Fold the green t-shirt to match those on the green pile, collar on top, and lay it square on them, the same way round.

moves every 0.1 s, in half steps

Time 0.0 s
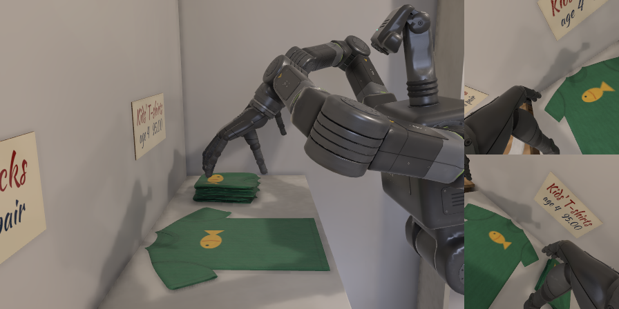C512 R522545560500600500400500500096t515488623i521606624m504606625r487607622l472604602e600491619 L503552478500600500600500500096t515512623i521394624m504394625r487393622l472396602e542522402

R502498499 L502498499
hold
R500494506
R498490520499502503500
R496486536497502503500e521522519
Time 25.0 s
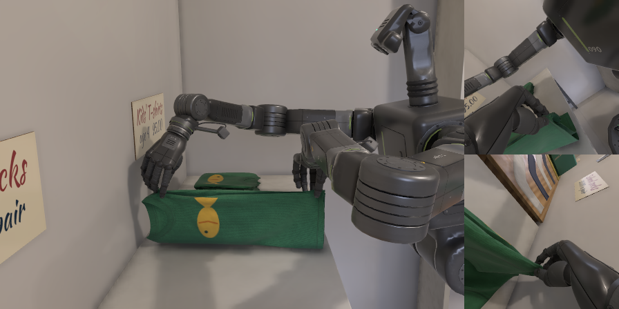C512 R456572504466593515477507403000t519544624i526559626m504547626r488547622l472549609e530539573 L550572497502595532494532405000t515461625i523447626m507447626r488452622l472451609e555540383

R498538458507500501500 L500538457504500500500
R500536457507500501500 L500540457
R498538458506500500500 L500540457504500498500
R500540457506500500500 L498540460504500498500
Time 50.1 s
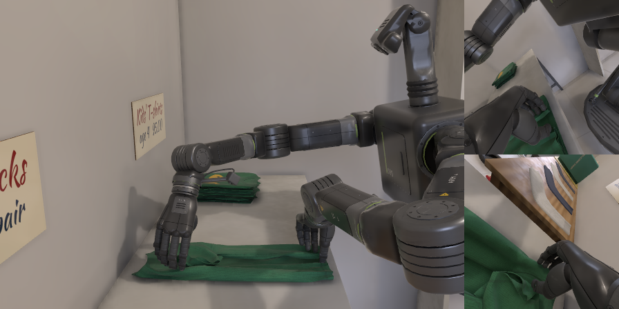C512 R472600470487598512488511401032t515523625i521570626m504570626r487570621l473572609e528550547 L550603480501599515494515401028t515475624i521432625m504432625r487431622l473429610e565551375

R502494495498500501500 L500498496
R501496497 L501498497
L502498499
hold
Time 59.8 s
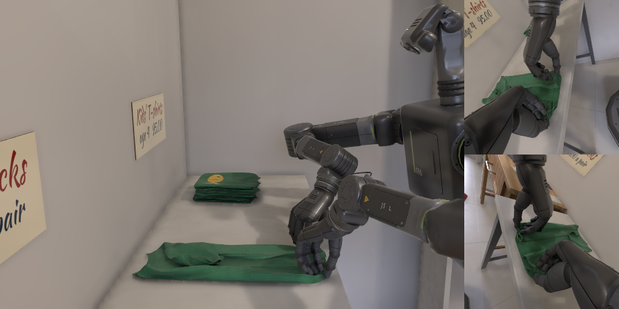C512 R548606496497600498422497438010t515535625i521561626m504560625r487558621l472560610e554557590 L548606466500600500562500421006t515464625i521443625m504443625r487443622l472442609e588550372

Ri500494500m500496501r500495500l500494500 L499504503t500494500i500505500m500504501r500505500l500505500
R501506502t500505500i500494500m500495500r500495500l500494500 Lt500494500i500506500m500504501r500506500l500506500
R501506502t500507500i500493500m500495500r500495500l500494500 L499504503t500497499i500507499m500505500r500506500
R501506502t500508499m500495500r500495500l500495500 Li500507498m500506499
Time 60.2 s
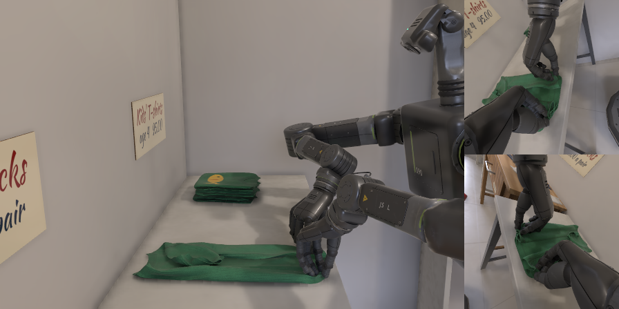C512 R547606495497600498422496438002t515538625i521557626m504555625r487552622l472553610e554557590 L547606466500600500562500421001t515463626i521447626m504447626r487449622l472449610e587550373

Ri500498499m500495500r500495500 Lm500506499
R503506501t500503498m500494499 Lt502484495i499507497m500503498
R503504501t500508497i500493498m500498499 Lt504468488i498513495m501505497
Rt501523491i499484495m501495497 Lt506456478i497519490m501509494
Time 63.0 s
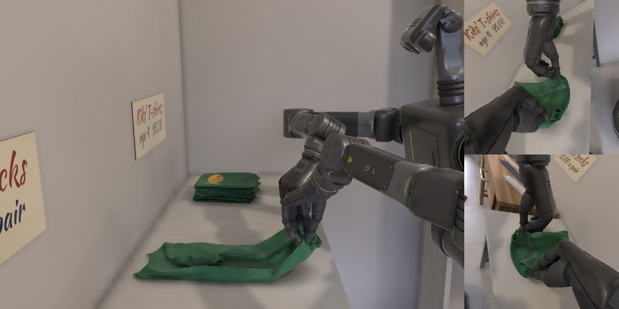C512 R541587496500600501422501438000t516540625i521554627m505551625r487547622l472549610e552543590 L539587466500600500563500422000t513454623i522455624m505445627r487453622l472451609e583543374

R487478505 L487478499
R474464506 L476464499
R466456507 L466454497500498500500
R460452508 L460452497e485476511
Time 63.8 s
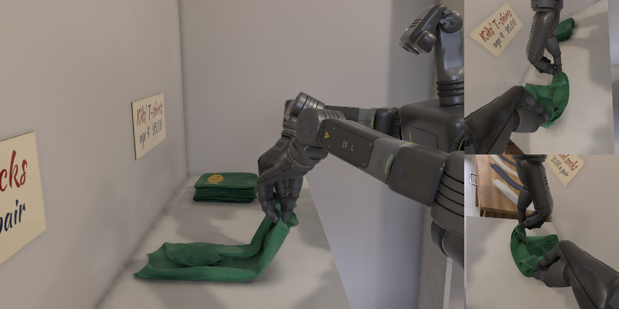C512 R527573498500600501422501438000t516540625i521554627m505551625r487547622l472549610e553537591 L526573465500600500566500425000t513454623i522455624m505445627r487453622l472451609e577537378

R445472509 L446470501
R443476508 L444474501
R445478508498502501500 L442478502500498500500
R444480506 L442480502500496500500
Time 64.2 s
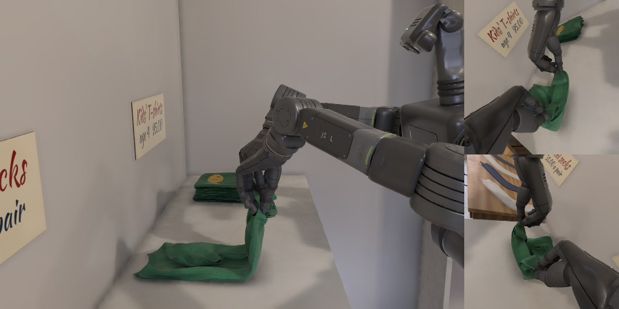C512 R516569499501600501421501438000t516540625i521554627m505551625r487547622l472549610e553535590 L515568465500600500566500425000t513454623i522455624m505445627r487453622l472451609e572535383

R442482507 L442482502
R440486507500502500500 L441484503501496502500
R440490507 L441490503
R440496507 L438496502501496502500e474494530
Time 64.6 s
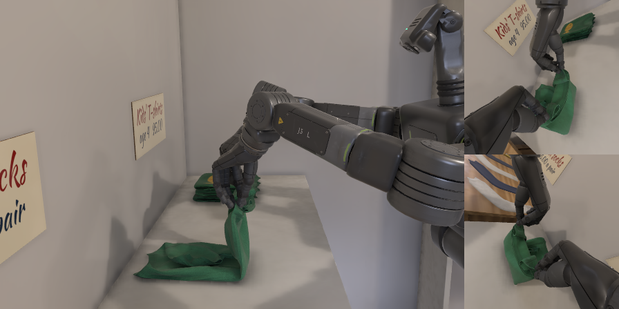C512 R504566500501600500421501439000t516540625i521554627m505551625r487547622l472549610e551535586 L503566465500600500568500427000t513454623i522455624m505445627r487453622l472451609e567535388

R440502507501502502500 L440502501
R440508507e491502478 L441506503498496501500
R442514507e490504476 L441512505
R444516506498502501500e490508476 L444516506
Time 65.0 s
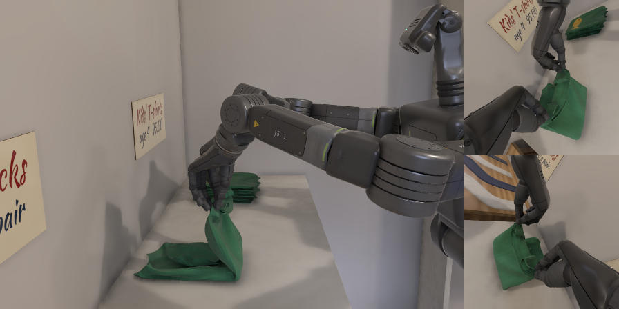C512 R492568501501600501420501440000t516540625i521554627m505551625r487547622l472549610e550535582 L491567465500600499570499428000t513454623i522455624m505445627r487453622l472451609e562534395

R444520506 L444520506501496502500
R444522506 L444522506
R448526504501502502500 L446524505
R450528505 L448528506
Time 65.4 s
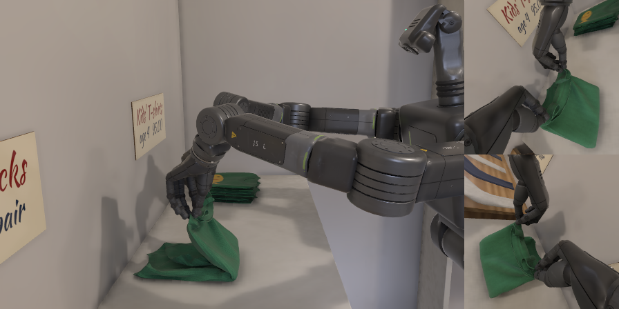C512 R481572501501600500419501441000t516540625i521554627m505551625r487547622l472549610e548538577 L479572466500600500571500429000t513454623i521455624m505445627r487453622l472451609e556537402

R452532505 L452532505498498501500
R453536506 L454536504498496501500
R457538505 L457536505
R467532503 L467534503501498502500
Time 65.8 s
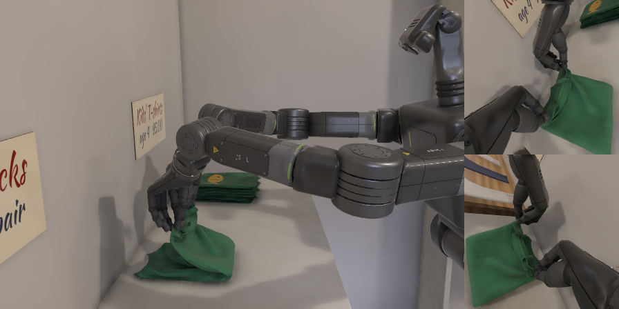C512 R472579502501600500419501441000t516540625i521554627m505551625r487547622l472549610e546542571 L471578467500600499572499431000t513454623i521455624m505445627r487453622l472451609e552540410

R477526503 L477524503
R490512502 L490512502
hold
hold
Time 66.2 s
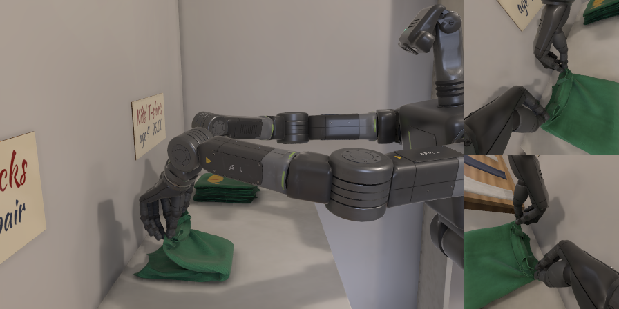C512 R467583502500600500419500441000t516540625i521554627m505551625r487547622l472549610e546544568 L466583467500600500572500431000t513454623i521455624m505445627r487453622l472451609e551542413

hold
L502498499
hold
hold
hold
R503496501
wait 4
R498504501 L498502501
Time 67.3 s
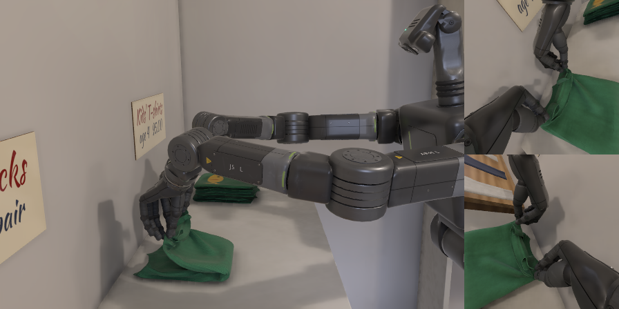C512 R468583502500600500419500441000t516540625i521554627m505551625r487547622l472549610e546544568 L466583467500600500572500431000t513454623i521455624m505445627r487453622l472451609e551542413

R494510502 L494510502
R488520503 L488520503
R484524504 L486526502
R486530503 L485530500
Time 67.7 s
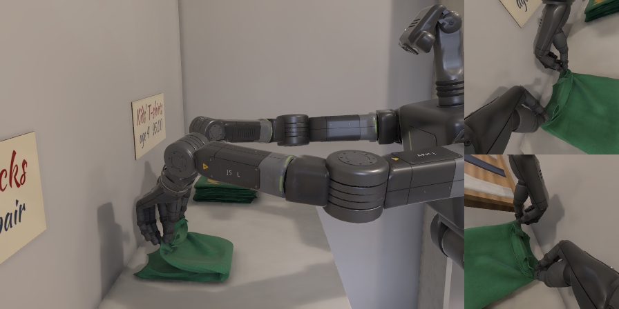C512 R465587503500600500419500441000t516540625i521554627m505551625r487547622l472549610e545546566 L464586467500600500572500431000t513454623i521455624m505445627r487453622l472451609e550544416

R486530503 L487530501
R488532503 L487530501
R490532502 L490532502e493510525
R493532503 L492534501
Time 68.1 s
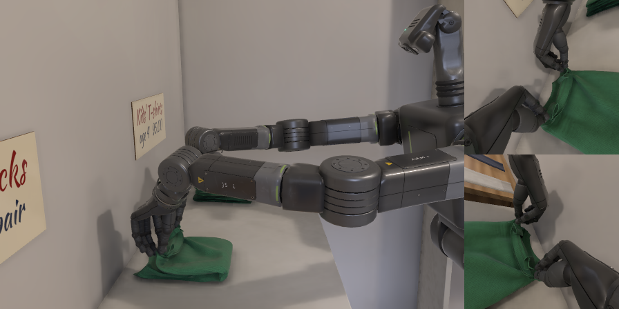C512 R463593503500600500419500441000t516540625i521554627m505551625r487547622l472549610e545549563 L461592467500600500572500431000t513454623i521455624m505445627r487453622l472451609e549547420

R494532500 L492530501
R494526502 L494526502
R496518502 L498518501
R501508502 L503510501
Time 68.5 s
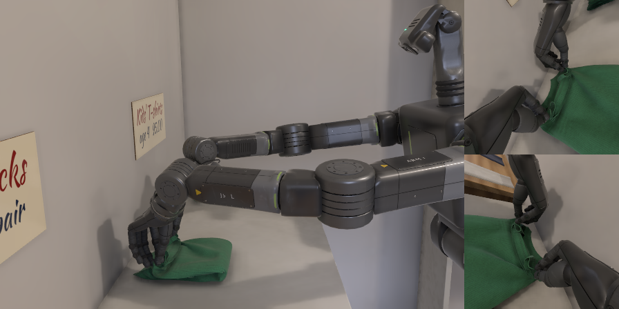C512 R460599503500600500419500441000t516540625i521554627m505551625r487547622l472549610e545552560 L459599467500600500572500431000t513454623i521455624m505445627r487453622l472451609e548549422

hold
hold
hold
hold
hold
R503498501
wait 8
L501498502
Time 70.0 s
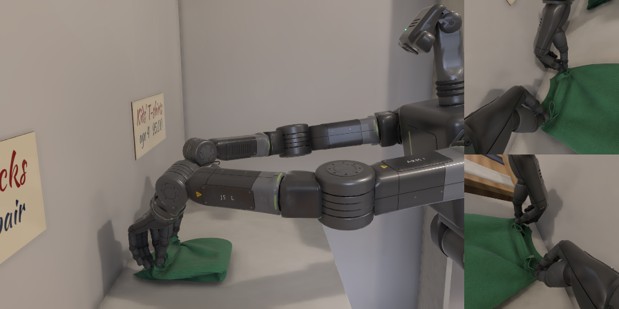C512 R460600503500600500419500441000t516540625i521554627m505551625r487547622l472549610e545552560 L459599467500600500572500431000t513454623i521455624m505445627r487453622l472451609e548550422

R502498499501498502500t504534483i498481491m500494496r500504500l500503500 L501498502499500503500t506474485i498512494m500511494r500497500l499497500
R499498498500498506500t501512494i499496497m499505499r500508500l499509500 L500498504500500506500t504495496i500497499m499500497r500492500l499490501
R497498499501500508500t499492498i499509499m499513500r500517501l499516501 L499498503501500508500t503514501i500482502m499491499r499484500l500485500
R497498499499500509500t499486499i498514500m500514501r500512500l500516500e500496504 L499498503501500508500t503519502i501482501m500490499r500487500l501485500
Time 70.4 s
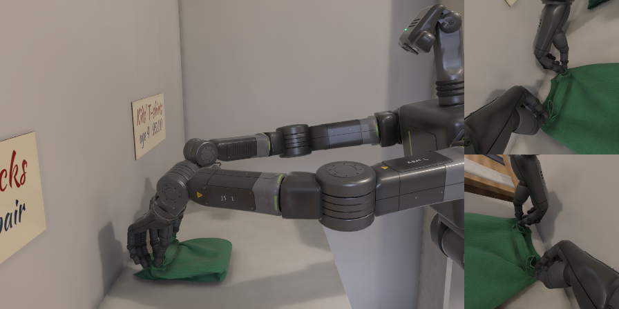C512 R460600503498600501420499440000t516542624i522556626m504554624r487552621l471554610e545552561 L458599468497600500572502431000t512454622i521452624m504443626r487448622l471445610e548550422

R497496499500500506500t500483500i499512499m500512501r501508499l501510499 L497496503501500508500t504521502i501481501m500491499l501491499
R498496501500500506500t500490501i500506500m500505501r500506500l501505499 L497496503500500506500t501510501i499492500m500496500r501495500l501495499
R498498501500500506500t500497500i500500499m500501500 L497498503500500506500t500502500i499498500m500499500
R498498501499500509500t500501500i500498500m500499500 L499498503500500506500l500499500
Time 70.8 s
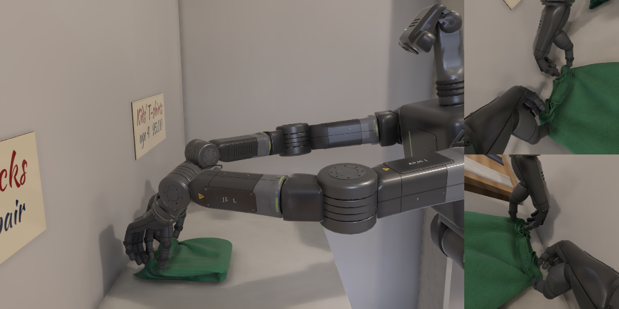C512 R459600502493600501420495441026t515526624i521567626m504567625r487566622l472568609e545551562 L457599468492600500572506431025t515474624i521433625m504433625r488435622l473432609e549551421

R497498499499500509500r500501500 L500498504501500508500m500501500r500499500
R497498499501500508500 L497496503499500509500
R497498499500500506500 L497498503499500507500
R497496499500500506500 L497498503500500506500
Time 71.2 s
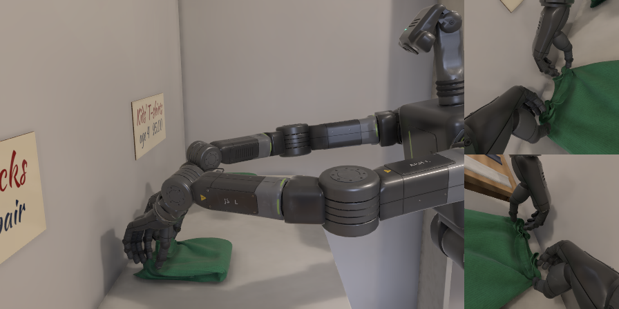C512 R457600502488599501420491440023t515527624i521566625m504566625r487566622l472568609e546552563 L456599469487599500572510431023t515472624i521434625m504434625r488434622l472432609e549551419

R497496499500500506500 L498498505500500506500
R497496499500500506500 L497496503500500506500
R498498501500500506500 L497496503500500506500
R498498501500500506500 L499496503500500506500
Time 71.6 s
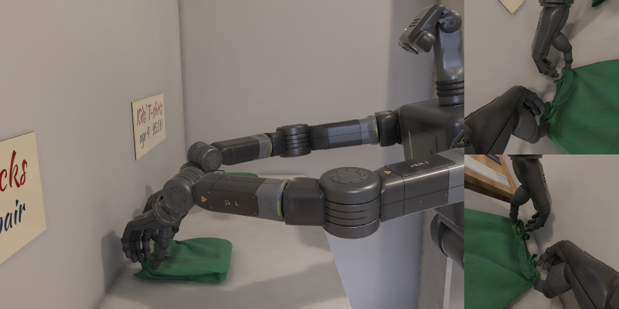C512 R456600502484599501421488440023t515527624i521566625m504566625r487566622l472568609e546552563 L454599469483599501571513431023t515472624i521434625m504434625r488434622l472432609e549552419

R498498501500500506500 L499496503500500506500
R498496501500500506500 L496496502500500506500
R498498501500500506500 L496498502500500506500
R496498502500500506500 L497498503500500506500
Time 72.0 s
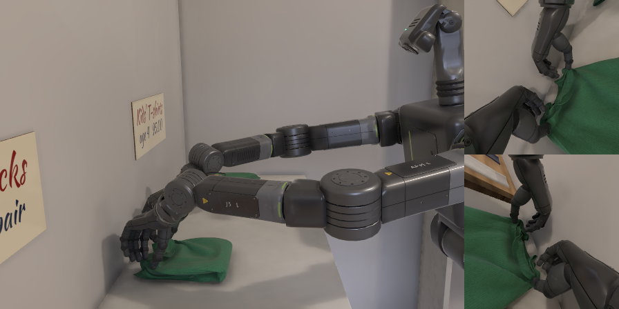C512 R455600502480598502421485440023t515527624i521566625m504566625r487566622l472568609e546553564 L453599469479598501570516431023t515473624i521434625m504434625r488434622l472432609e550553418

R496498502500500506500 L497498503500500506500
L499498503
R500496500 L499496503502500504500
R501496502499500503500 L501496502501500502500
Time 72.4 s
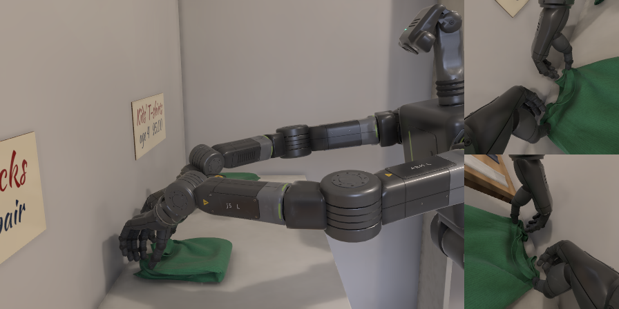C512 R454600502477597502422483440023t515527624i521566625m504566625r487566622l472568609e546553564 L452599470476597501570518431023t515473624i521434625m504434625r488434622l472432609e550553418

hold
hold
hold
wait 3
L504496500
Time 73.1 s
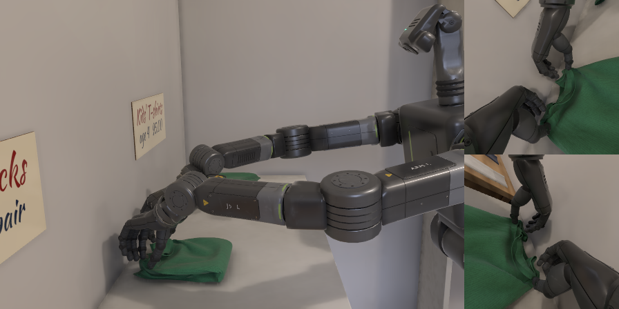C512 R454600502476597501422482440023t515527624i521566625m504566625r487566622l472568609e546553564 L452599470476597501570518431023t515473624i521434625m504434625r488434622l472432609e550553418

hold
hold
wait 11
R504484500500502500500 L503482501
R505468502500504500500 L504466500503498501500
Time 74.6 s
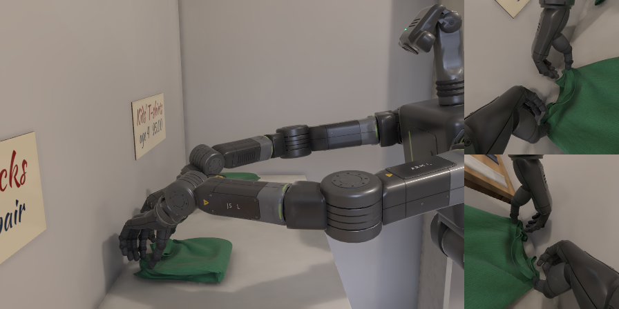C512 R454599502476597502422482441023t515527624i521566625m504566625r487566622l472568609e546553564 L452598470476597501570518431023t515473624i521434625m504434625r488434622l472432609e550553418

R512446502498508501500 L512446497506496500500
R522438502497514499500 L522438495510496498500
R540442498495520498500 L540442492512492497500e516474450
R557458496491526495500 L556458488515490494500e525478435
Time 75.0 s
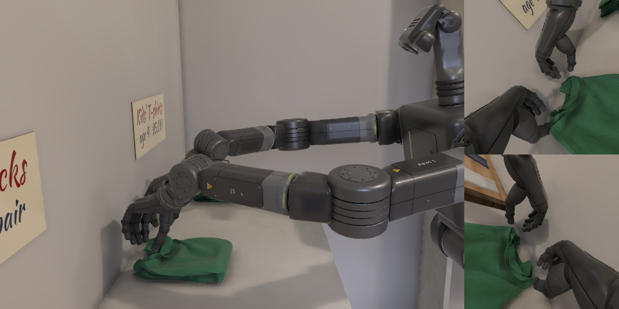C512 R457589502477597502417481448023t515527624i521566625m504566625r487566622l472568609e546548568 L456588469477597506572522434023t515472624i521434625m504434625r488434622l472432609e552549412

R569474495489528494500 L569474484514488492500
R573482494488530492500e507488532 L572482486516488491500
R576488495490528491500 L575488487514488492500
R576492495490528491500 L573494487516488491500
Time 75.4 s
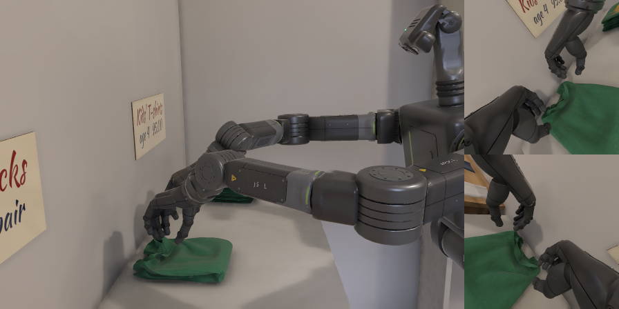C512 R471585501481598499408482466023t515527624i521566625m504566625r487566622l472568609e547545576 L469584467480597514578524443023t515472624i521434625m504434625r488434622l472432609e559546398

R573502494491528493500 L572504490513488490500
R571512494491528493500 L569510489514488492500
R570520493492528492500 L566518492512490493500
R569524493492526492500e500512500 L563526491512490493500
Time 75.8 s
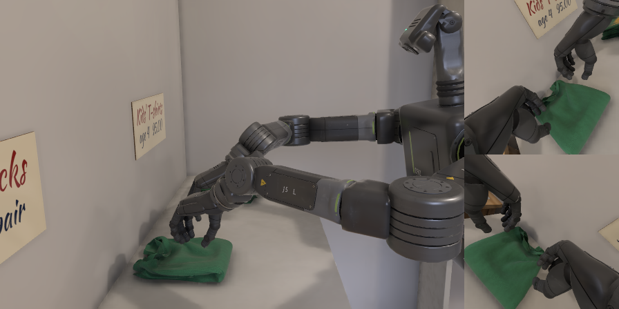C512 R485587499485599496402485485023t515527624i521566625m504566625r487566622l472568609e548548579 L483586465484596522584525452023t515472624i521434625m504434625r488434622l472432609e567548387

R556522494493520494500 L550524495510492494500
R540518497496514495500 L537520496507494495500
R522510500498508496500 L520508501
R509504501
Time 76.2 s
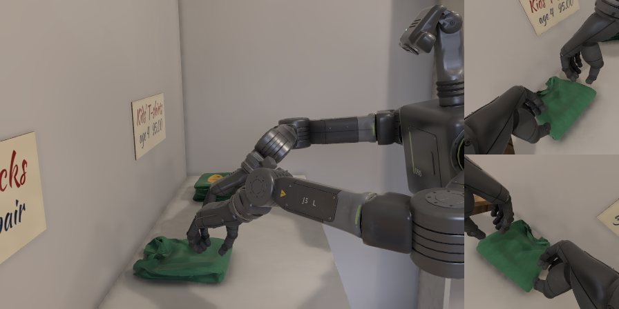C512 R494591498488599494401487497023t515527624i521566625m504566625r487566622l472568609e548550578 L490590464485595526587525457023t515472624i521434625m504434625r488434622l472432609e572551383

hold
hold
L503498501
R503500501t500495500i500506500m500506500r500506500l500506500 L503500503t500505500i500495500m500494500r500494500l500494500
R504504500 L505506502
